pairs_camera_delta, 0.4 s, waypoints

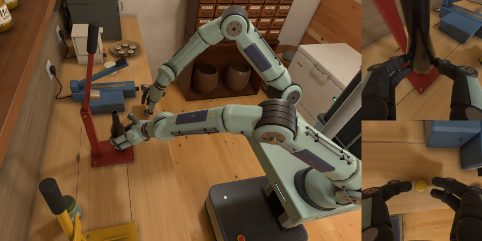R -192 -68 1241, -49 58 65, -12 -79 61, 42, tips 0 -33 159, 15 31 160, -15 32 161. L -257 63 977, -73 15 66, 45 -62 64, 51, tips 0 38 177, 15 -38 178, -15 -33 178. Camera 909, 9 -68 -72

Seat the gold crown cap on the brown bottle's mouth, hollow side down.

R: position x=+0 y=+0 z=+0 rotation rx=+0.0 ry=-0.1 rz=+0.0 grip=-1 thumb thumb_x=+0 thumb_y=+0 thumb_z=+0 index index_x=+0 index_y=+0 index_z=+0 middle middle_x=+0 middle_y=-1 middle_z=+0 | L: position x=-19 y=+11 z=+13 rotation rx=+0.2 ry=-0.6 rz=+0.0 grip=-14 thumb thumb_x=+0 thumb_y=-13 thumb_z=-3 index index_x=+0 index_y=+11 index_z=-2 middle middle_x=+0 middle_y=+9 middle_z=-2
